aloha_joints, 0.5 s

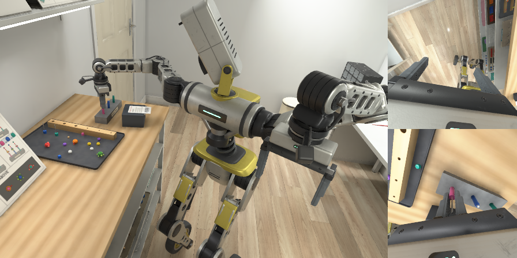R joints 91 131 -91 94 -91 90 168, 90 -647 89, -1 0 -100, -41 -91 0, 13. L joints -15 133 35 87 132 -103 21, 384 348 374, 0 0 -100, 0 -100 0, 110. Torso joints 349. Base. Camera 859 404 742, -72 -46 -52, -58 81 10
[-0.260, 2.321, 0.608, 1.511, 2.297, -1.805, 0.364, 1.00, 1.590, 2.281, -1.592, 1.645, -1.584, 1.573, 2.930, 0.12, 0.349, 0.000, 0.000, 0.000]

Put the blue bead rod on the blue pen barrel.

[-0.259, 2.321, 0.608, 1.512, 2.297, -1.805, 0.364, 1.00, 1.578, 2.284, -1.560, 1.652, -1.577, 1.591, 2.932, 0.25, 0.349, 0.000, 0.000, 0.000]
